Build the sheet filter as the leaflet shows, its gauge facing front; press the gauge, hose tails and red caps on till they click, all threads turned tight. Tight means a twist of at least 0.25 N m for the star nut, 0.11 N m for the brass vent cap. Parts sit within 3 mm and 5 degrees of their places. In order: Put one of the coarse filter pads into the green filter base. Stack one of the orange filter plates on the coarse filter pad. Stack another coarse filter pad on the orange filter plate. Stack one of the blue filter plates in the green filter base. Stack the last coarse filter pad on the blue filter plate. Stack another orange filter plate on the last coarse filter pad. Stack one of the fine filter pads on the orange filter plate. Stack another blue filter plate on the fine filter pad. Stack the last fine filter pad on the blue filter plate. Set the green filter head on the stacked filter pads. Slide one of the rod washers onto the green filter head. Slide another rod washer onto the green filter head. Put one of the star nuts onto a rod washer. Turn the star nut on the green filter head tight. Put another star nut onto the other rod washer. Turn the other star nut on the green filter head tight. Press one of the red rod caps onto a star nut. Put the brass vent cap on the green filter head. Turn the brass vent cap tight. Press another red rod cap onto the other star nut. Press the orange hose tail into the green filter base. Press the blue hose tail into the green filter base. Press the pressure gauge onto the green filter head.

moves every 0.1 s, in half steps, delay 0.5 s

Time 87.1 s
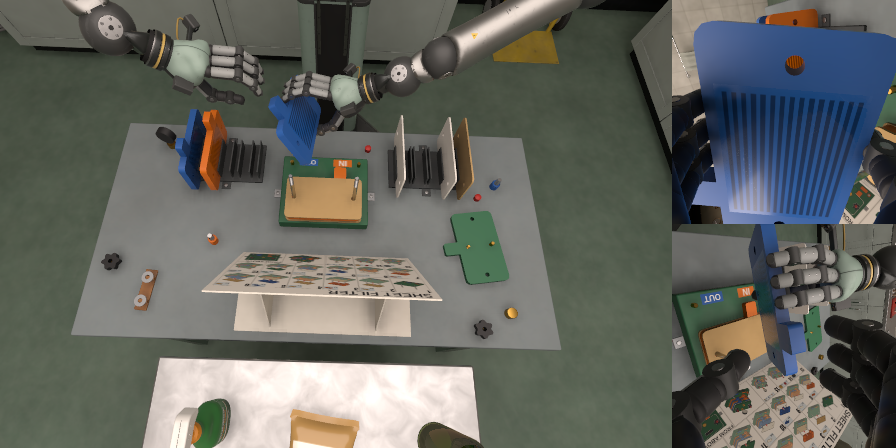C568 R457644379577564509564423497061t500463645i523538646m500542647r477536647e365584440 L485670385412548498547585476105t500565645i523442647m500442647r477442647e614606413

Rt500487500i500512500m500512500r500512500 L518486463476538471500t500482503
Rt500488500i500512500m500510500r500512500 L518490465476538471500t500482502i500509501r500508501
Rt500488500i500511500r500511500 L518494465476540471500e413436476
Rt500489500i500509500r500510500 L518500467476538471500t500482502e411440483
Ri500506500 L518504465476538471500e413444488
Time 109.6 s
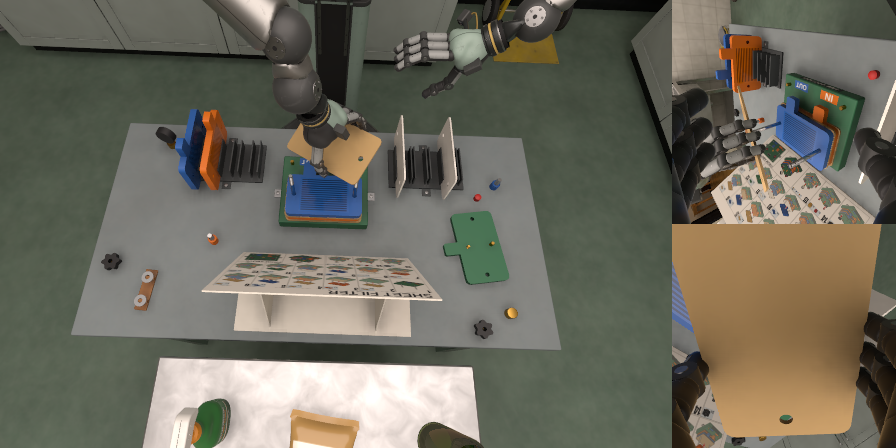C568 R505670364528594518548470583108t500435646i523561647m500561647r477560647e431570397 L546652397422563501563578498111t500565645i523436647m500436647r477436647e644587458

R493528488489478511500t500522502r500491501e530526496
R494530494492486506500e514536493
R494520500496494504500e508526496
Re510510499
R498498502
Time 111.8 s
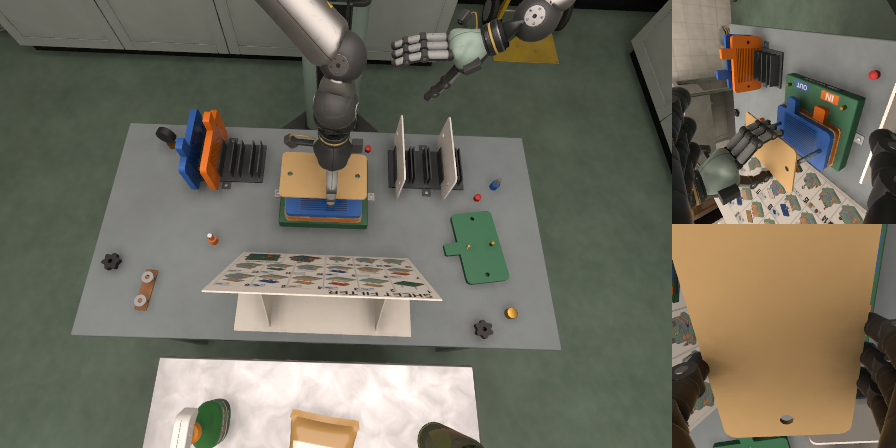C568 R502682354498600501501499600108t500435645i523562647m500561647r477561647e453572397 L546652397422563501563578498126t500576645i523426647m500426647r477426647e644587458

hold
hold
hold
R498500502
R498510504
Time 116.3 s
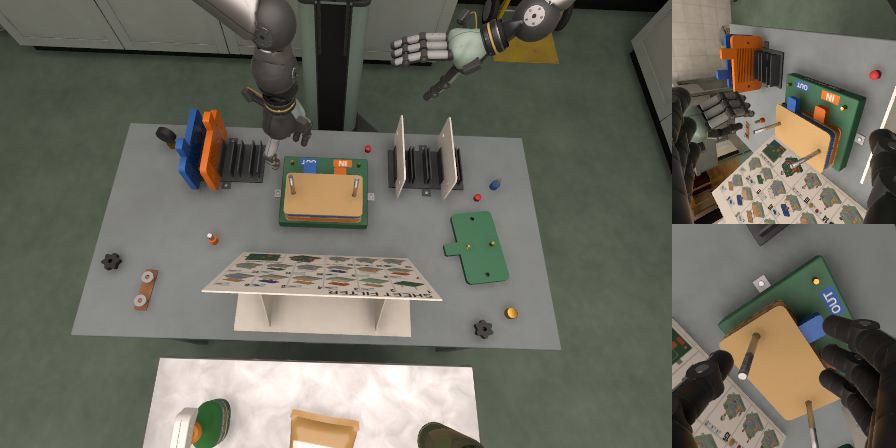C568 R474677369499600501553500585063t500453645i523535647m500534647r477533647e418574399 L546652397422563501563578498126t500576645i523426647m500426647r477426647e644587458

R411504553500552500500t500503500i500498500r500499500e419506564
R415504553500552500500t500506498i500496499m500496499r500496499e425508568
R419504550500548500500t500503500i500499500m500499500r500499500e434508570
R428504542500540500500t500506500
R446508531500532500500t500507498i500498499m500497499r500497499
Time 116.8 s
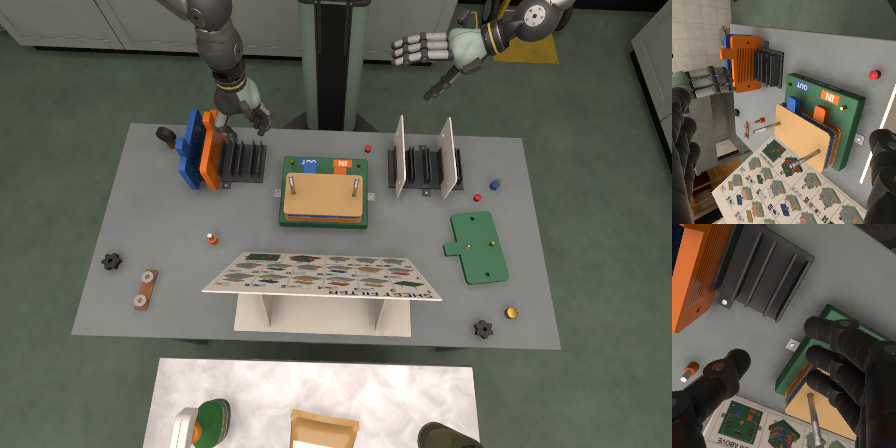C568 R450678383499600501588500548039t500467645i523523647m500524647r477523647e392577411 L546652397422563501563578498126t500576645i523426647m500426647r477426647e644587458

R463518522500522500500t500501500i500501500m500501500r500501500
R481518513500512500500t500502500i500500499m500500499r500500499
R492508506t500500501i500502501m500502501r500502501
Ri500501500m500501500
hold
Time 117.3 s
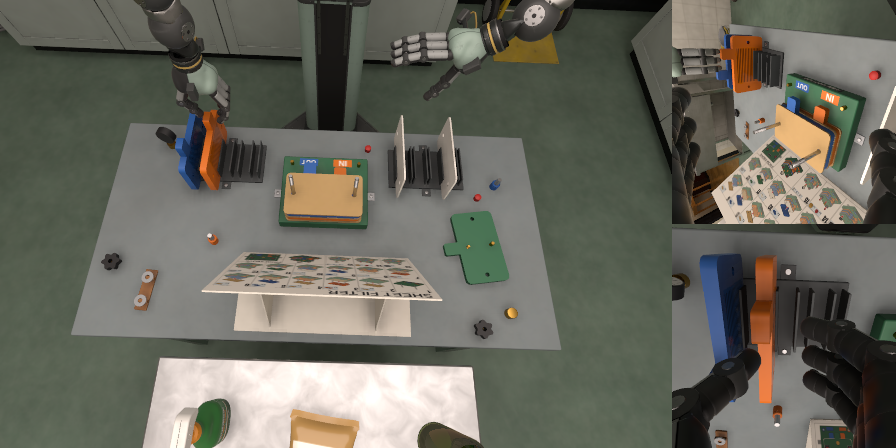C568 R428679394500600500600500507030t500474645i523521647m500521647r477521647e373579430 L546652397422563501563578498126t500576645i523426647m500426647r477426647e644587458

hold
hold
R500512500
R502524500
R502530502
R500528502
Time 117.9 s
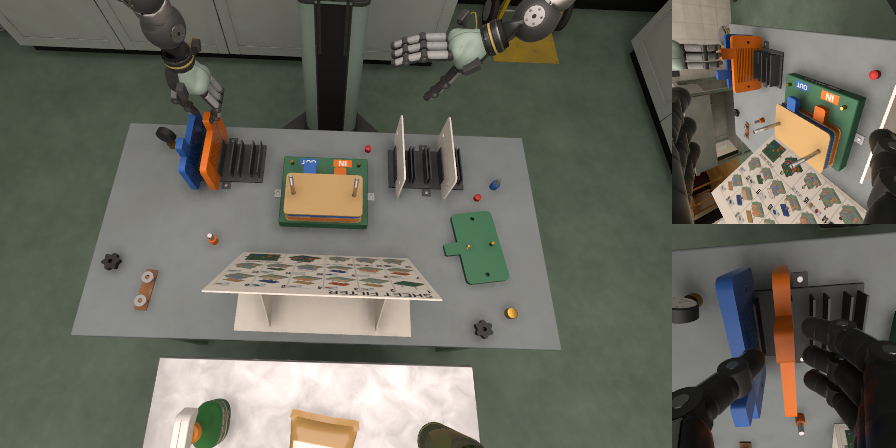C568 R424682397500600501600500499027t500476645i523521646m500522646r477522647e369582435 L546652397422563501563578498126t500576645i523426647m500426647r477426647e644587458

R500518502
hold
hold
hold
Rt500504500i500497500m500497500r500496500
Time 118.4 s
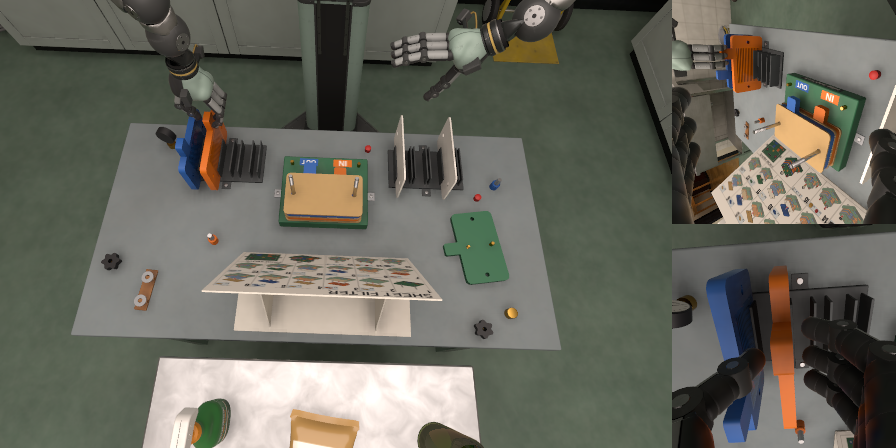C568 R425687397500600501600500499027t500476645i523522646m500522646r477522647e370584433 L546652397422563501563578498126t500576645i523426647m500426647r477426647e644587458

Rt500505500i500496500m500496500r500494500
Rt500505500i500496500m500496500
Rt500505500i500496500m500496500r500494500
Rt500505500i500496500m500496500r500494500
Rt500505500i500496500m500496500r500494500
Rt500505499i500496500m500496500r500494499
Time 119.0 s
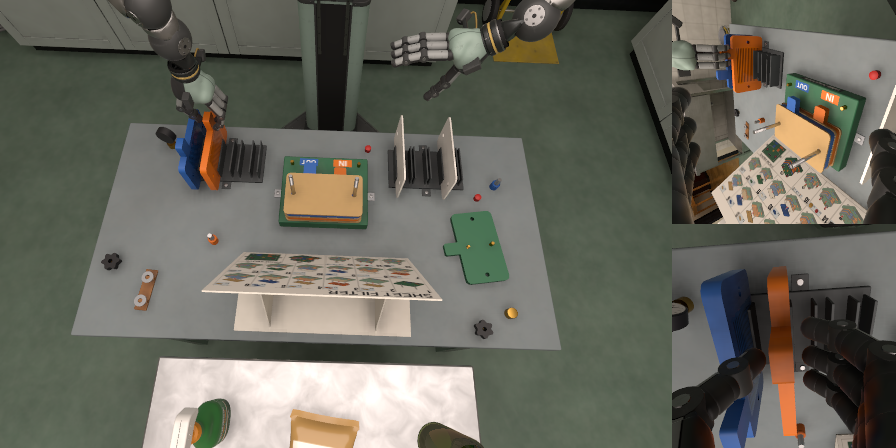C568 R425689396500600501600500499025t500478645i523520646m500521646r477521647e370585433 L546652397422563501563578498126t500576645i523426647m500426647r477426647e644587458

Rt500500499i500496500m500501500r500494499
Ri500496500r500494500
Ri500496500
Ri500495500r500496500
Rt500499500i500495500
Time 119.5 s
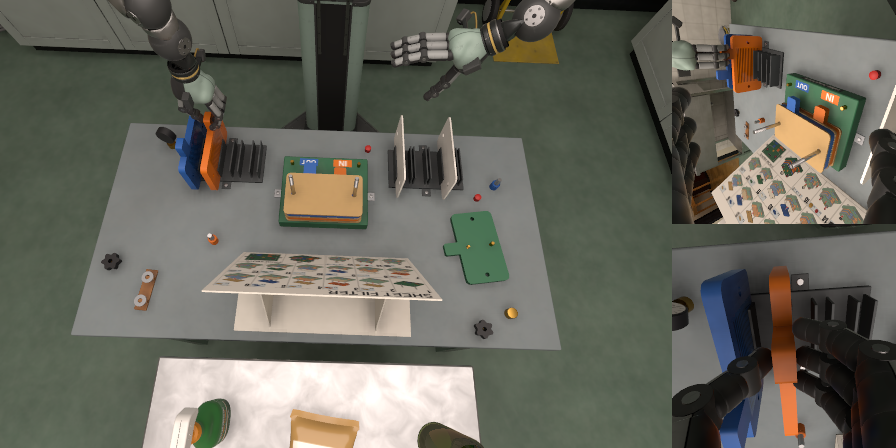C568 R425689396500600501600500499014t500484645i523515646m500516647r477512647e370585433 L546652397422563501563578498126t500576645i523426647m500426647r477426647e644587458

Ri500495500
Ri500499500
Rt500511496i500495497m500495498r500495497
Rt500517493i500493496m500492497r500492496
R498488502 L488500499
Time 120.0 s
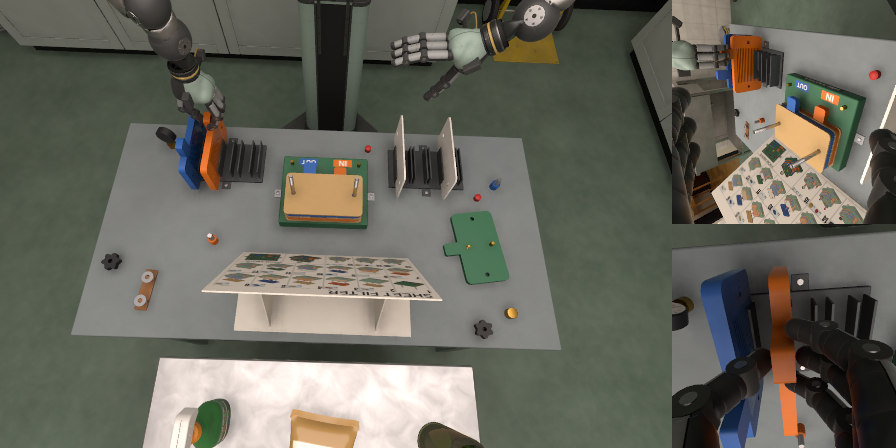C568 R425689396500600501600500499016t500483645i523510647m500517646r477505647e370585433 L546652397422563501563578498126t500576645i523426647m500426647r477426647e644587458

R498466502t500515493i500494497m500489496r500494497 L466504492500500502500
R500446502t500517492i500495498m500485494r500496498 L443510485500500504500
R500434502t500519490i500496498m500481493r500495498e500468506 L425512478498500504500
R508424502500500496500t500521488i500496499m500479492r500494498e497462510 L412514473498500504500e465500414
R520416501497500490500t500523486i500496499m500476490r500493497e493454518 L408514471500500506500e457498410
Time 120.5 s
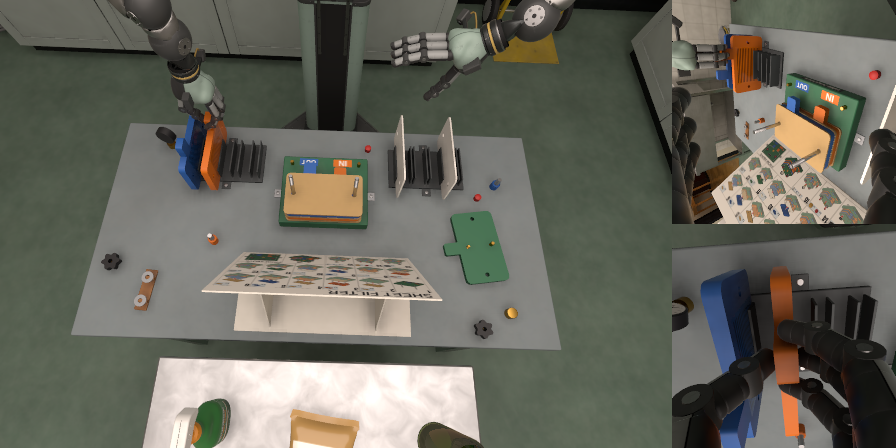C568 R425689397500600501600500499011t500487643i523504645m500516646r477500644e370585433 L546652397422563501563578498126t500576645i523426647m500426647r477426647e644587458

R536426502497502480500t500523485i500496498m500474488e491464524 L406516471500500506500
R552454503496502470500t500524485i500495498m500470486r500494498e484492531 L408516473498498506500
R562470503494502464500t500522486i500497499m500468484r500497499 L408514471498498506500
R564474503494502462500t500521487i500499501m500466484r500499500 L410514473
R566474503494500462500m500465483 L419514476500500504500
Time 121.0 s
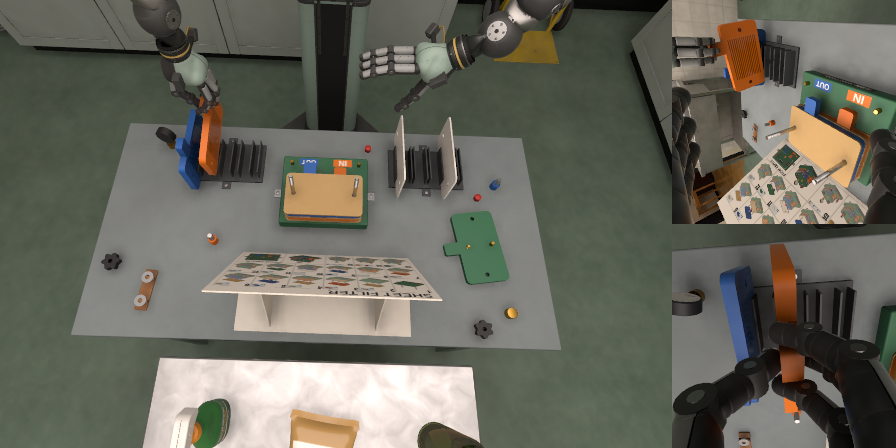C568 R426673396503600500600497499010t500491642i523498642m500519647r477495642e368578436 L527656390420560501560580498126t500576645i523426647m500426647r477426647e639587442

R564476501494500462500 L437510481500500504500
R566476503494502462500 L461506488498498504500
R566476505492502462500m500464481r500500501 L484502497
R568476504492502462500
R568476502492502462500
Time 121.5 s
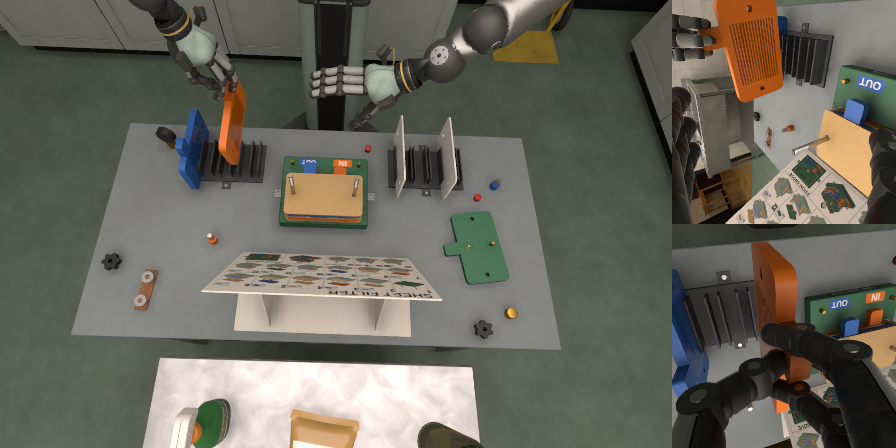C568 R442662397532595496595468498008t500495640i523494641m500521648r477491641e364576444 L502660381417556501556583498126t500576645i523426647m500426647r477426647e624590420

R562480501494502464500i500501501m500463480r500501501
R554482501494500468500
R538486500495500476500
hold
Rt500520488i500502501m500462479r500502501
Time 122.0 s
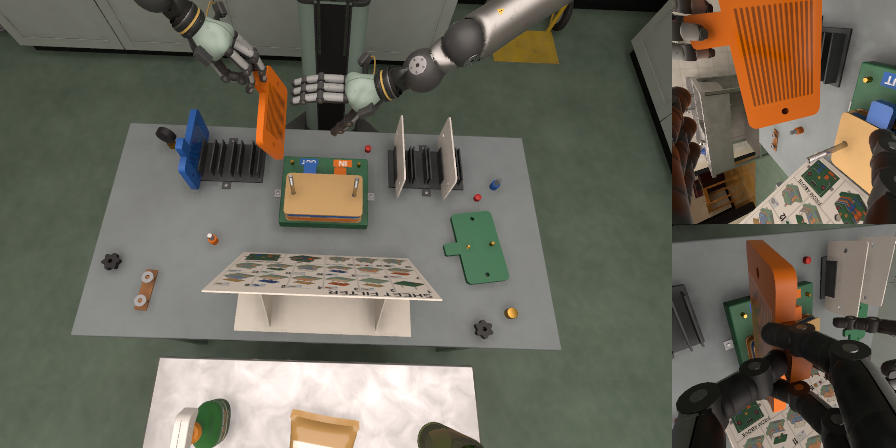C568 R461656397562578491578438499008t500495640i523494642m500521648r477491641e360582451 L494661378416554501554584498126t500576645i523426647m500426647r477426647e617594413

hold
R500498504500500498500
hold
Ri500503502m500461478r500503502
hold
